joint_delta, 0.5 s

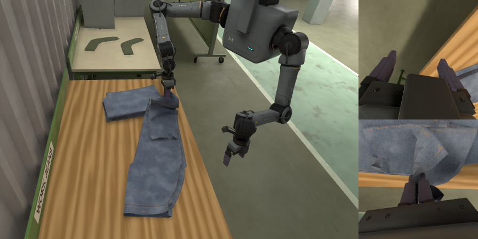R joints 85 46 -114 112 -58 -13 -6, 406 -193 967, 5 13 -99, -35 -93 -14, 10. L joints 5 18 -7 102 47 -115 44, 421 352 947, -5 0 -100, 99 -11 -5, 92. Torso joints 563. Base. Camera 1202 712 1810, -55 -54 -64, -76 64 12

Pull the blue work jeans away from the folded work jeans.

R479396508414461507573496 B500500500
